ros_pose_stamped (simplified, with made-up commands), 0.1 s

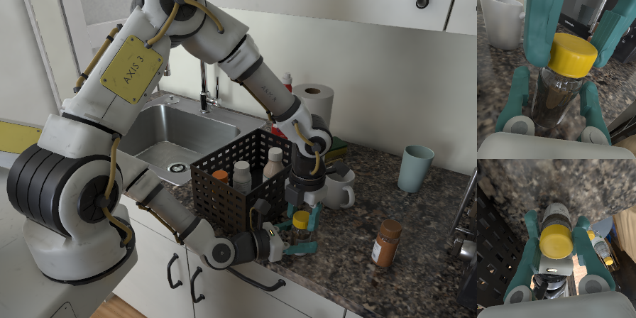R 382 -419 102, 1 0 -100, -42 -91 0, 38. L 385 -423 50, 68 -73 -9, -73 -68 0, 63. Camera -176 -520 600, 77 34 -54, 40 -92 -1
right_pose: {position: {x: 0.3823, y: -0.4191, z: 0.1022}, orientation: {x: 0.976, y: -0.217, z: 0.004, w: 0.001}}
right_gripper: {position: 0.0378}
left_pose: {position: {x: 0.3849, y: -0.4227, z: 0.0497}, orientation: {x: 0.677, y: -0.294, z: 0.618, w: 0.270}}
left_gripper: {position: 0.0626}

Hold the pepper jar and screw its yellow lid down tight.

right_pose: {position: {x: 0.3816, y: -0.4191, z: 0.1019}, orientation: {x: 0.976, y: -0.219, z: 0.004, w: 0.000}}
right_gripper: {position: 0.0280}
left_pose: {position: {x: 0.3850, y: -0.4225, z: 0.0500}, orientation: {x: 0.679, y: -0.291, z: 0.620, w: 0.266}}
left_gripper: {position: 0.0720}
